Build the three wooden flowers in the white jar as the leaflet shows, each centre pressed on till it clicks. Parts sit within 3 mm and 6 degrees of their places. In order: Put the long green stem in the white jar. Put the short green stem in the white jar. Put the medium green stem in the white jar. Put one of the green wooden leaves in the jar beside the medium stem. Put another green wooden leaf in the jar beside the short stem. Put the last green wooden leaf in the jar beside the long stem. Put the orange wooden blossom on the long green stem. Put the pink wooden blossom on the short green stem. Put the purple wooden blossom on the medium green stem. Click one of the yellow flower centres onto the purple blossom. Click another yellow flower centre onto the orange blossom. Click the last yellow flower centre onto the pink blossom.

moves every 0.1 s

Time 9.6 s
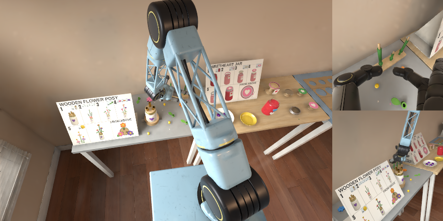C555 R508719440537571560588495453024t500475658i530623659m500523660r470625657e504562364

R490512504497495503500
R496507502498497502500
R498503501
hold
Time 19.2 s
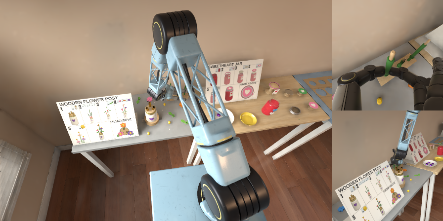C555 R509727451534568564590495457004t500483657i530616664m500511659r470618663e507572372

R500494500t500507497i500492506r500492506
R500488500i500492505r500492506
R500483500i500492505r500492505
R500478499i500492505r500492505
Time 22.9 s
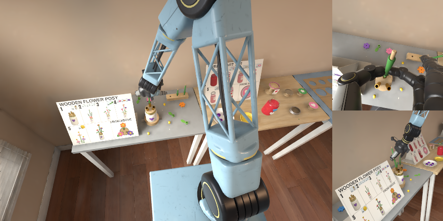C555 R473689413486583554596497529004t500483657i530595676m500511660r470601674e522530340

R501505499
R501505499
R500505499
R500505499
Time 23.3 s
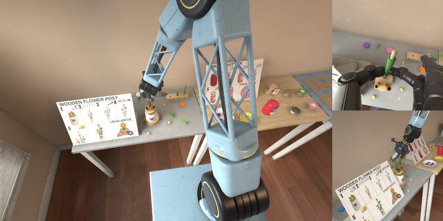C555 R473692413486583554596497529004t500483657i530595676m500511660r470601674e523532342

R500504499
R501504499
R501505498
R500505498
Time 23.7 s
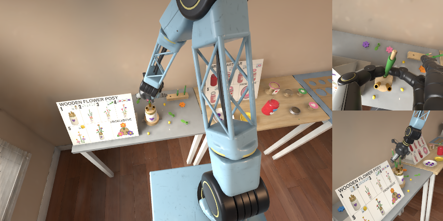C555 R473694413486583554596497529004t500483657i530595676m500511660r470601674e523533344

R500505499
hold
R500500500
hold
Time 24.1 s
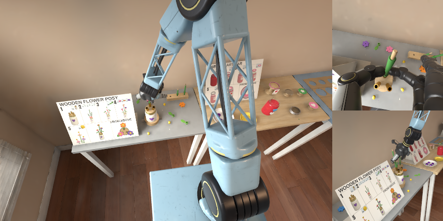C555 R473695412486583554596497529004t500483657i530595676m500511660r470601674e523534345

R500500500
hold
hold
hold
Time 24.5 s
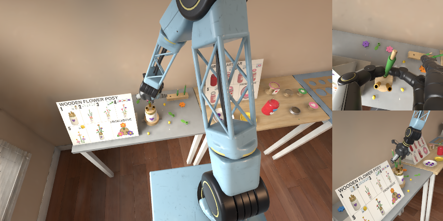C555 R473695412486583554596497529004t500483657i530595676m500511660r470601674e523533344

Rt500505498m500490495r500506497
Rt500502499m500496498r500502499
Rt500499500m500499500r500499500
Rm500501500
Rt500499500r500498501
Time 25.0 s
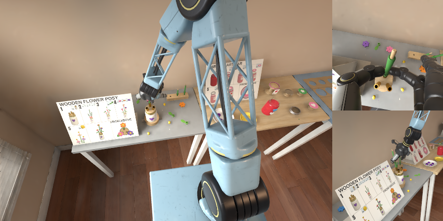C555 R473694412486583554596497529008t500482657i530595676m500513660r470601674e523533344

Rt500499500m500501500
Rt500497500i500505497m500503500r500505498
Rt500493501i500512493m500509500r500508495
Rt500491500i500517490m500511499r500513491
Rt500495500i500519488m500507499r500512491
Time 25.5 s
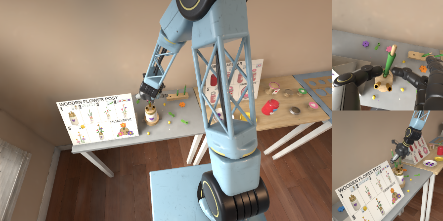C555 R473695412486583554596497529023t500475658i530609669m500521660r470609670e523533344

Rt500498500i500516488m500503500r500510493
Rt500501500i500511491r500513489
Ri500507494
R501498498
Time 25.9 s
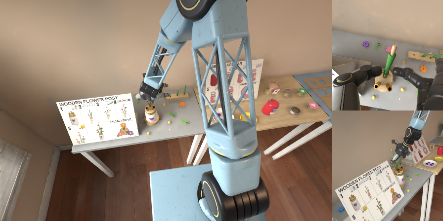C555 R473695412486583554596497529025t500475658i530623658m500523660r470621660e523533344

R501496496i500503498r500504496
R502492493
R504489490
R508489489501501500500
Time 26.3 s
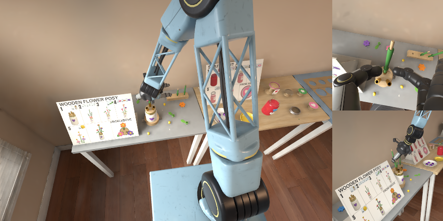C555 R474691409486583554596497529024t500475658i530625656m500523660r470624657e524530341

R514492489501503500500r500501500
R523499493502506500500
R531507498503508500500
R538517505503509499500
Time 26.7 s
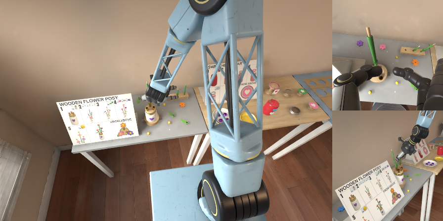C555 R486692407491581558598496520024t500475658i530625657m500523660r470625657e528529340

R541523513504511499500
R539528521505512500500
R536531528505512499500
R532533533505512499500
